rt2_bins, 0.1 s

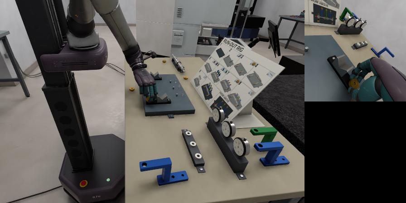R 323 -243 910, 6 -13 -99, 38 -92 14, 17, tips 16 32 123, 25 62 124, 3 65 124, -9 41 58, -19 36 59. Base. Camera 197 -904 1331, 17 82 -55, 98 -18 4

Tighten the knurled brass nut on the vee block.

0 128 128 128 128 128 128 249 128 128 128 128 128 128 128 128 128 128 128 128 128 128 128 128 128 128
